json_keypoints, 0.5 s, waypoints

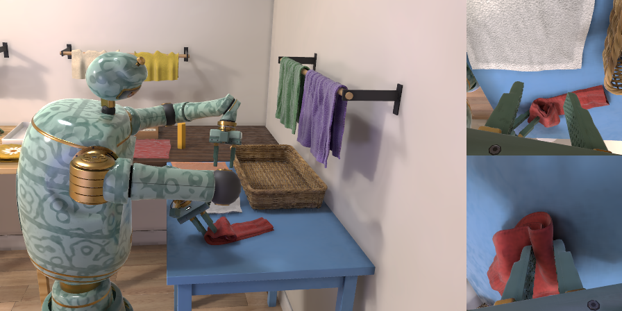R 399 8 27, 57 -14 -81, -78 20 -59, 22. L 471 251 161, -10 -33 -94, 95 -31 0, 47. Base. Camera 261 -1232 715, 15 93 -33, 99 -15 4
{"right": {"points": [330.7, 24.8, 124.0, 415.5, 3.5, 39.3, 382.8, 11.8, 14.7]}, "left": {"points": [483.7, 290.6, 274.2, 503.1, 240.9, 161.6, 439.4, 261.8, 161.4]}, "base": [0.0, 0.0, 0.000]}

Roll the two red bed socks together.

{"right": {"points": [331.0, 25.0, 124.2, 412.1, 4.5, 36.7, 386.4, 10.9, 17.4]}, "left": {"points": [484.3, 291.2, 273.7, 503.7, 241.5, 161.1, 439.9, 262.4, 160.9]}, "base": [-0.1, -0.3, 0.000]}
